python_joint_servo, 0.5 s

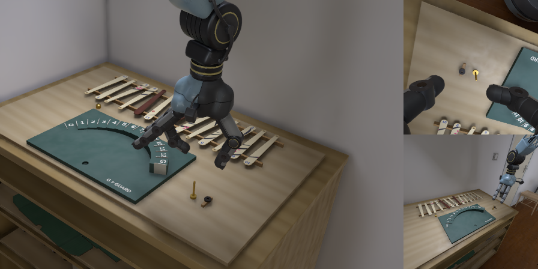R joints 53 38 26 111 -26 37 -121, 573 -338 945, -1 0 -100, -34 94 0, 54, tips 0 -48 174, 30 121 160, 0 30 160, -30 121 160. Torso joints 559. Camera -65 -796 1472, 69 49 -52, 61 -79 7
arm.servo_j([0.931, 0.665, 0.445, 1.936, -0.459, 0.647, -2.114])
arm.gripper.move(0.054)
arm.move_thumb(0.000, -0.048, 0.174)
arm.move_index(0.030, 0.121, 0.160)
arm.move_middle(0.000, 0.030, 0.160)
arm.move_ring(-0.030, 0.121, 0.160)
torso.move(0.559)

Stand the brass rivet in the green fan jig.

arm.servo_j([0.862, 0.768, 0.417, 1.908, -0.539, 0.585, -2.126])
arm.gripper.move(0.027)
arm.move_thumb(0.000, -0.029, 0.158)
arm.move_index(0.030, 0.125, 0.157)
arm.move_middle(0.000, 0.020, 0.160)
arm.move_ring(-0.030, 0.125, 0.157)
